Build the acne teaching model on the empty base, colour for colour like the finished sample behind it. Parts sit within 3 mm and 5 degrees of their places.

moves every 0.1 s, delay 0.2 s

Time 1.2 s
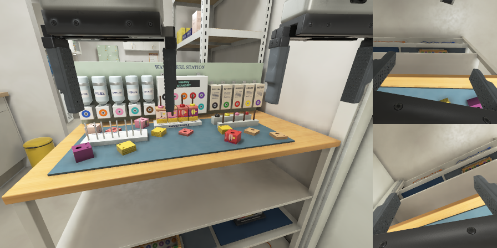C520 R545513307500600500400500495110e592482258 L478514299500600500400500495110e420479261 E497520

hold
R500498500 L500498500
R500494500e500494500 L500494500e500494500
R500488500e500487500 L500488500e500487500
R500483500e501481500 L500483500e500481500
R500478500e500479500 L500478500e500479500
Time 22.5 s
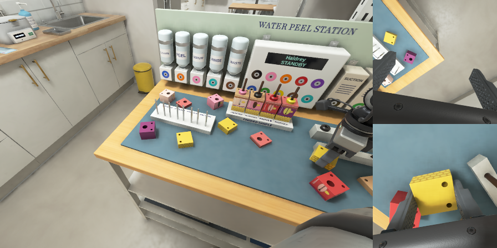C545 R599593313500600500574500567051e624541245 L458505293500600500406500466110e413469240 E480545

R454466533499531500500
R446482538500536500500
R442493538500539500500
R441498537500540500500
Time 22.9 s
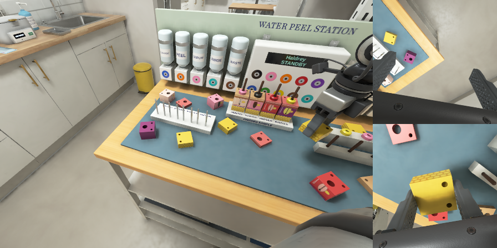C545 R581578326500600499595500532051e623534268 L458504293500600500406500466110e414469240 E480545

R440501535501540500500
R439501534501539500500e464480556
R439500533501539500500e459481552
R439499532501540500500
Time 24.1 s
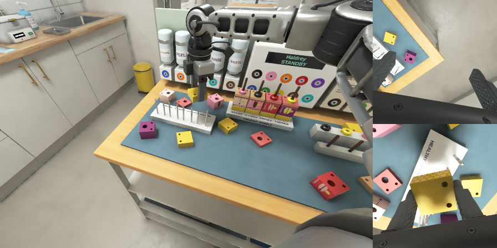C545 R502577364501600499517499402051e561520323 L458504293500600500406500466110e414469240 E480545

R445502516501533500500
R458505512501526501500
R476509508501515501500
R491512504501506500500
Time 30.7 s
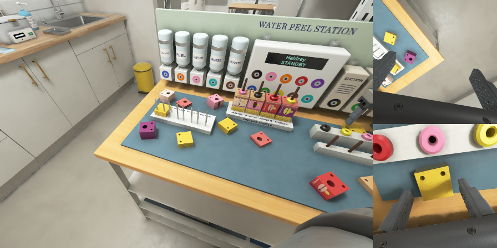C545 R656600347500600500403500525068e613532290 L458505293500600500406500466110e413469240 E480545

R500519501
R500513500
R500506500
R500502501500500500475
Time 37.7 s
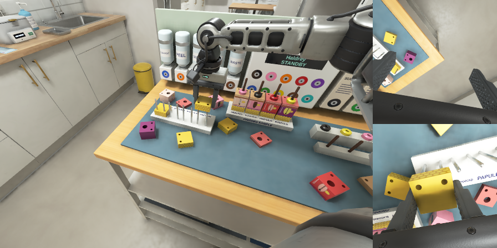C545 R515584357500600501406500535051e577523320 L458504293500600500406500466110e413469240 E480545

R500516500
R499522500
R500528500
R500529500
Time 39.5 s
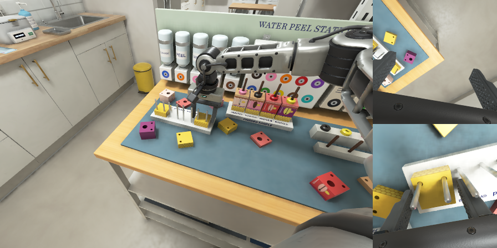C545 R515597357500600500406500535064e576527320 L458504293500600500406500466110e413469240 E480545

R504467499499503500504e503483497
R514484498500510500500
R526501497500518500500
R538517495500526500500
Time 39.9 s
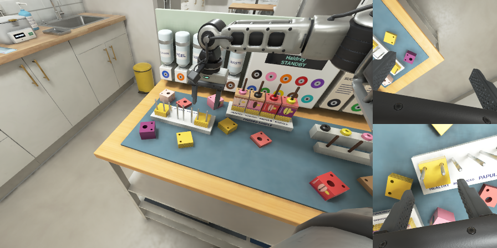C545 R516582357500600500408500538068e579521318 L458505293500600500406500466110e413469240 E480545

R544528494500531500500
R540534494500528500500
R530535496499521500500
R517527497499512499500
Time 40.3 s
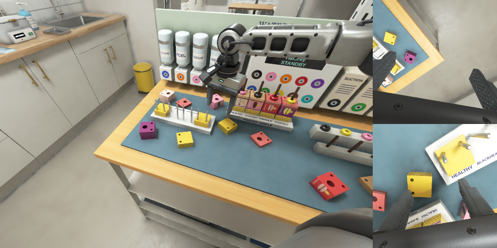C545 R532590354500600500429499571068e592525312 L458505293500600500406500466110e413469240 E480545

R507517499500506499500
R502507500
hold
R500500500
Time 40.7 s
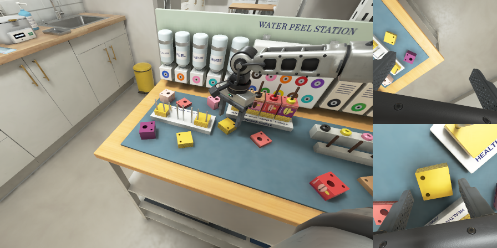C545 R539600353500600500442500581068e594528311 L458505293500600500406500466110e413469240 E480545

hold
R499502500
R500510500
R500518500
R500520501
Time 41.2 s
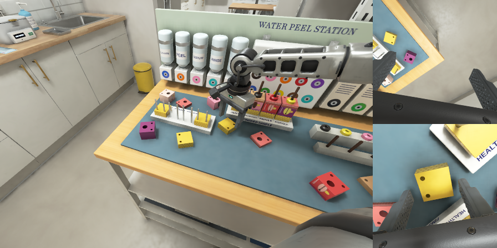C545 R539600353500600500441500581068e594528311 L458505293500600500406500466110e413469240 E480545

R500516501
R500509500
R500503499500500500476
hold
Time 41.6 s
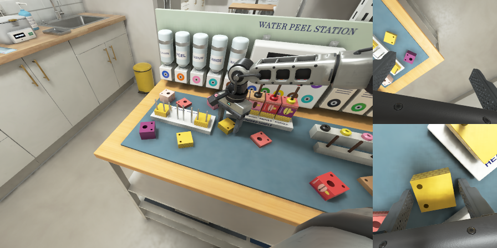C545 R539608354500600500441500581068e593531312 L458505293500600500406500466110e413469240 E480545

R500500500
hold
R500498500
R500490500
R499478501500500501490e502490498
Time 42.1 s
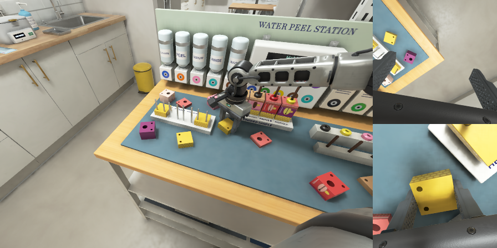C545 R539608353500600500441500581051e593531312 L458505293500600500406500466110e413469240 E480545

R497464501500502500500e502485498
R492453502500507500500e500483499
R479449504500516500500e489482506
R466452506500525500500e476481513
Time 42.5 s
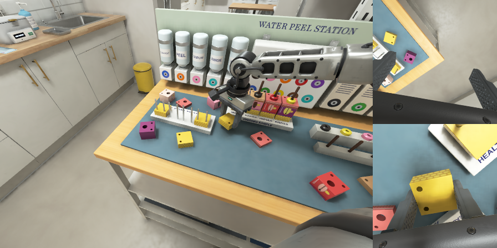C545 R538600354500600500442500582051e594528311 L458504293500600500406500466110e413469240 E480545

R457466509500532499500e465483518
R453480510500536500500
R451492510500537500500
R453498509500536500500
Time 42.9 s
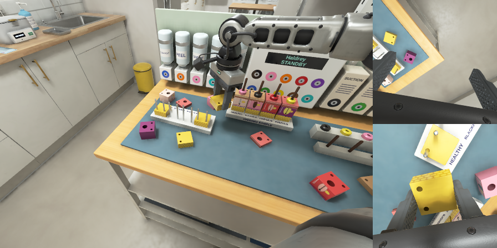C545 R523580357501600500479500598051e581519318 L458504293500600500406500466110e413469240 E480545

R460502508500531500500
R470505506501524501500
R483509504501514501500
R493510502
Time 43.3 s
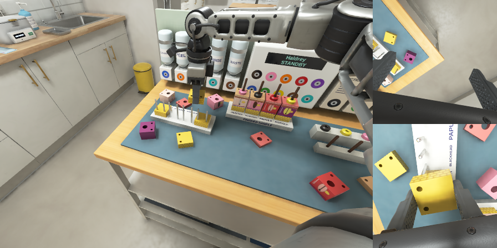C545 R505579360500600499527501596051e565519323 L458505293500600500406500466110e414469240 E480545

R499507500500501500500
hold
hold
R500500500
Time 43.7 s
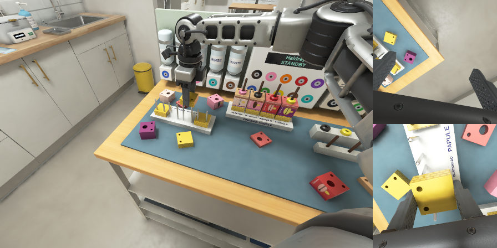C545 R502582361500600500535500594051e563520323 L458505293500600500406500466110e413469240 E480545

hold
R500502500
R500504500
R500506500
R499507500
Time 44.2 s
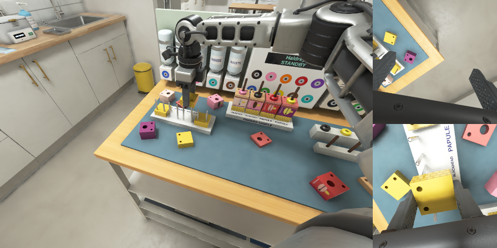C545 R502583361500600500535500594051e563521323 L458505293500600500406500466110e413469240 E480545

R500509500
R500513500
R500520500
R500526500
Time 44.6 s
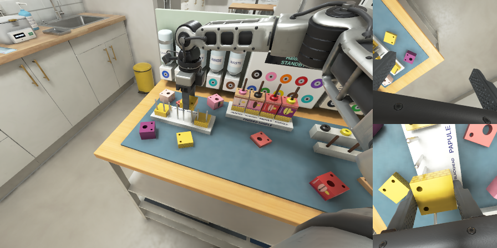C545 R502587361500600500535500594051e563523324 L458505293500600500406500466110e413469240 E480545

R500529500
R500528500
R500522500e496506501
R500515500e496503501
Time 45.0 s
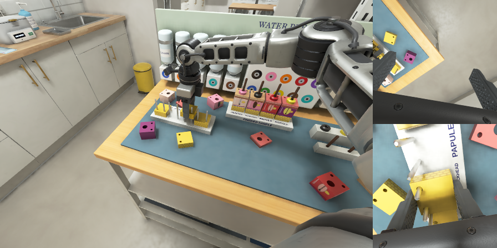C545 R502599361500600500535500594051e562528324 L458505293500600500406500466110e413469240 E480545

R499507500
R500503500
hold
hold
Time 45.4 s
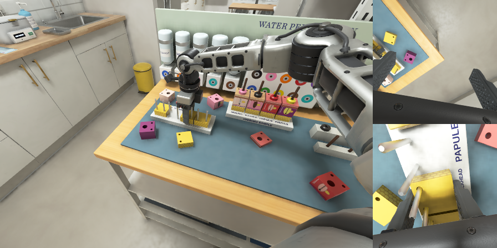C545 R502603361500600500535500594051e561529324 L458504293500600500406500466110e413469240 E480545

R500501500500500500513
R500498500
R500489500
R500476500
R500462500
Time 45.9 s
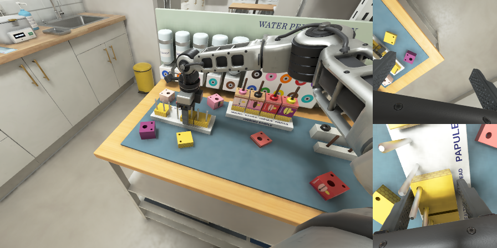C545 R502601361500600500535500594064e561528324 L458504293500600500406500466110e413469240 E480545

R500453499500502500500
R498459493500509500500
R498472486500517500504
R497487478500527500500
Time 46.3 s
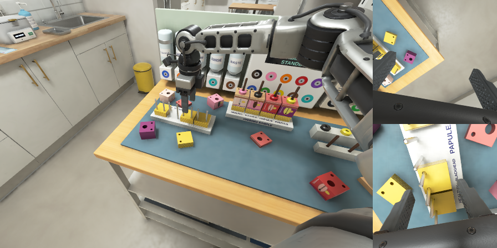C545 R501584360500600500540500592064e563520323 L458504293500600500406500466110e413469240 E480545

R496496472500535500500
R495501469500538500500
R495504469499539500500e504493498
R495514470499538500500
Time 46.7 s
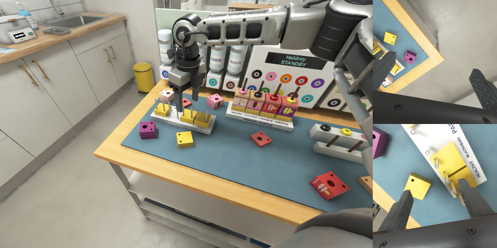C545 R500581349500600501576500564068e566517322 L458504293500600500406500466110e413469240 E480545

R495525473500534500500
R497535480500525500500
R498538488499515500500
R499531495499507500500
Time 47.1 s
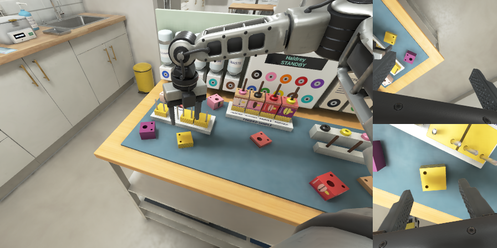C545 R498590338500600501597500522068e566518322 L458505293500600500406500466110e413469240 E480545

R499520499
R500510500
hold
hold
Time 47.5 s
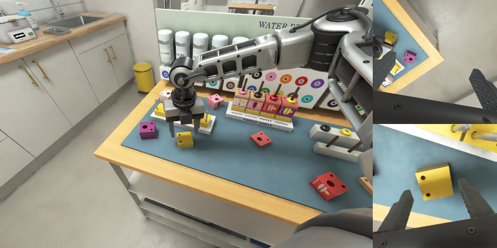C545 R498600337500600500599500516068e565523323 L458505293500600500406500466110e413469240 E480545

hold
R500509500
R501519501500501500500
R501521501
R500516500
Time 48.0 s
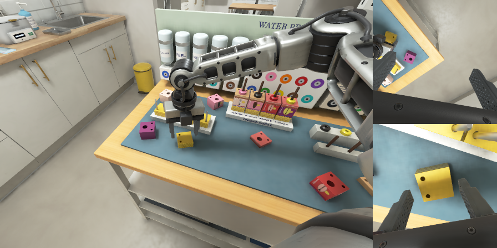C545 R498603337500600500599500516068e565525324 L458505293500600500406500466110e413469240 E480545

R500509500
R500503500501500500476
R500500500
hold
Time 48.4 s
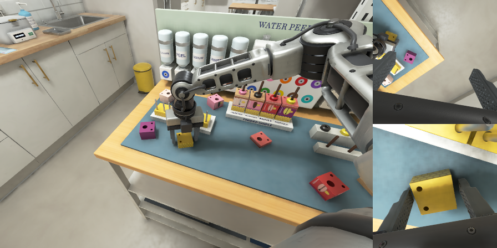C545 R498608337500600500599500515068e564527324 L458505293500600500406500466110e413469240 E480545

hold
R500498500
R500489500e502491499
R500478501500499500490
R499464503500496500500
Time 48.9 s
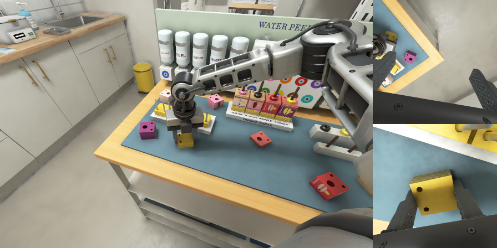C545 R498608337500600500599500515051e564526324 L458505293500600500406500466110e413469240 E480545

R497453507499492500500
R494449517499482500500
R492452527500473500500
R490466533500466500500
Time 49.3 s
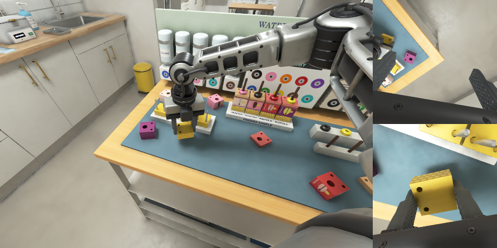C545 R497591339500600500597500524051e565518322 L458505293500600500406500466110e413469240 E480545

R489482535500463500500
R488494536500462500500
R488498536501463500500
R491502531501467500500
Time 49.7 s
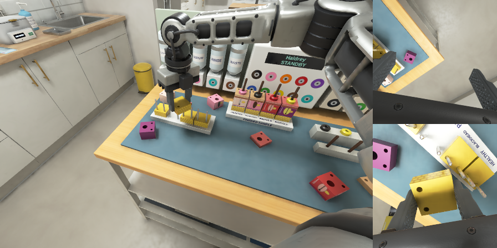C545 R493579353500600499574501567051e557518324 L458505293500600500406500466110e413469240 E480545

R493504525501474500500
R496508515501484500500
R497510507501492500500
R499507502
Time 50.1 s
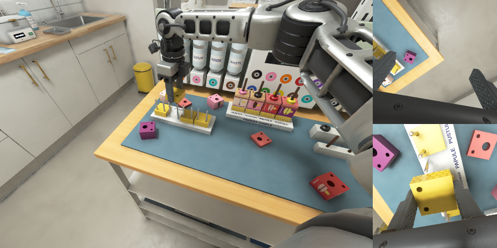C545 R489580365500600500539500592051e548521324 L458505293500600500406500466110e413469240 E480545

hold
hold
R500502500
R499505500
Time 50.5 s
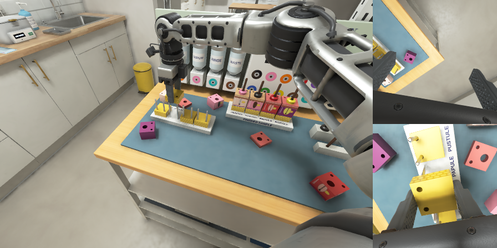C545 R489582366500600500535500594051e548522324 L458505293500600500406500466110e413469240 E480545

R499508500
R499508500
R500510500
R500512500
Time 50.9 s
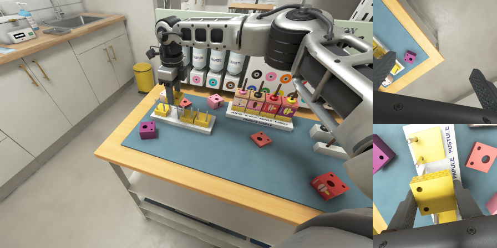C545 R488585366500600500535500594051e547523325 L458505293500600500406500466110e413469240 E480545

R500519500
R500526500
R500530500
R500528501
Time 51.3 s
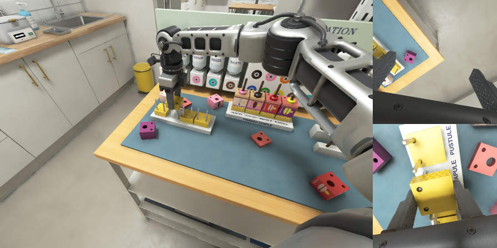C545 R488593366500600500535500594051e547527325 L458505293500600500406500466110e413469240 E480545

R500522500e497509501
R500516500e498503500
R500507500e498500500
Re499501500
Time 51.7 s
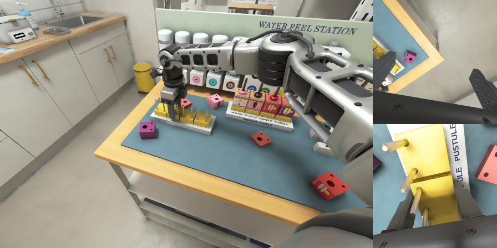C545 R489603366500600500535500594051e546531325 L458505293500600500406500466110e413469240 E480545

hold
hold
R500501500500500500513
R500498500
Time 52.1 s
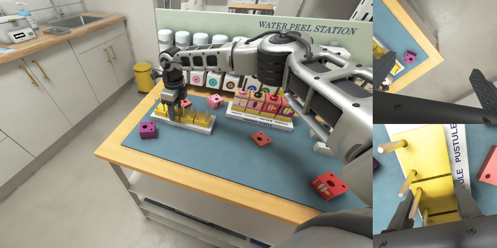C545 R489603366500600500535500594051e545531325 L458504293500600500406500466110e413469240 E480545

R500488500
R500475500
R500461500
R501453500
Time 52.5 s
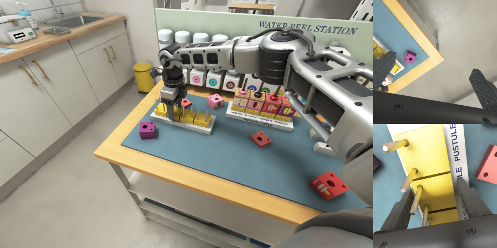C545 R488598366500600500535500594064e546529325 L458504293500600500406500466110e413469240 E480545

R508457496
R517469490
R533481480
R547489471
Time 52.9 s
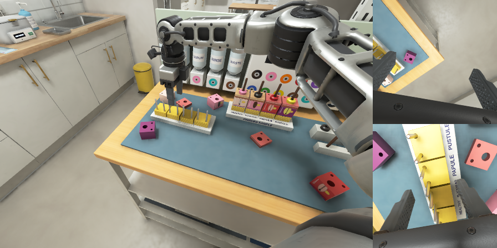C545 R492581364500600501535499594064e552520324 L458504293500600500406500466110e414469240 E480545

R555489464
R557484460
R556478458e562492472
R554474457e558494467
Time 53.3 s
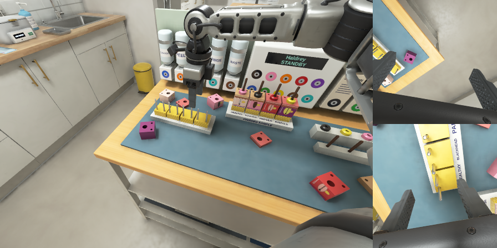C545 R513575350500600501535499594064e578517318 L458504293500600500406500466110e413469240 E480545

R552472455e554499463
R551472454
R550472452
R548473451
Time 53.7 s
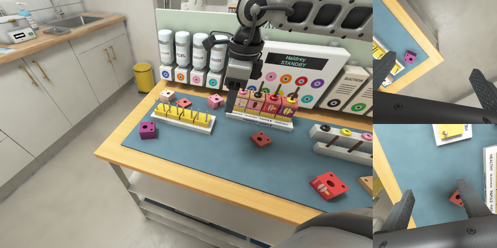C545 R535564331500600501535499594064e602516303 L458505293500600500406500466110e413469240 E480545

R546476450
R542480453
R531487463
R519492476
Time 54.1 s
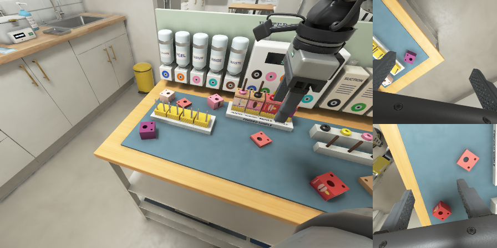C545 R554553311499600501535499594064e617525284 L458505293500600500406500466110e413469240 E480545

R509496489
hold
hold
R500500500
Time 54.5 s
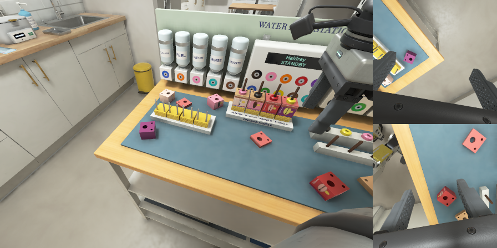C545 R560551304500600501535499594064e619529279 L458505293500600500406500466110e413469240 E480545

hold
B500500495
B500500487
B500500477
R501500500 B500500467
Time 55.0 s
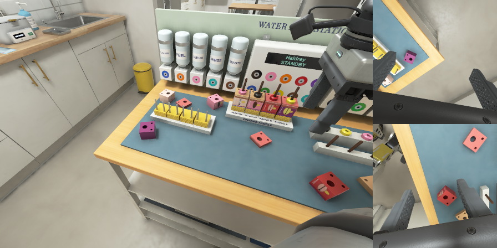C545 R560551304500600500535500594064e620528278 L458505293500600500406500466110e414469240 E480545

B500500458
R501500499 L501500500 B500500450
B500500443
B500500436
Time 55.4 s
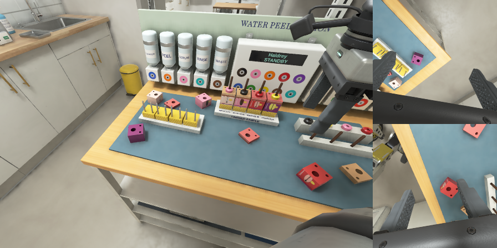C545 R560551304500600500535500594064e620529276 L458505293500600500406500466110e414469242 E480545

B500500430
B500500425
B500500422
B500500419
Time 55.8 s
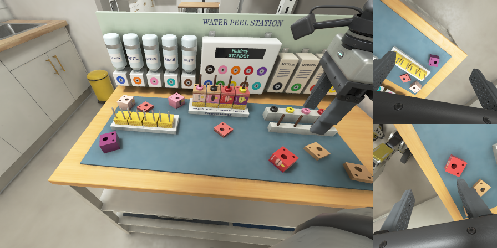C545 R560551304500600500535500594064e621529275 L458505293500600500406500466110e414469242 E480545

L500500501 B500500417
B500500417
L501500500 B500500418
B500500420
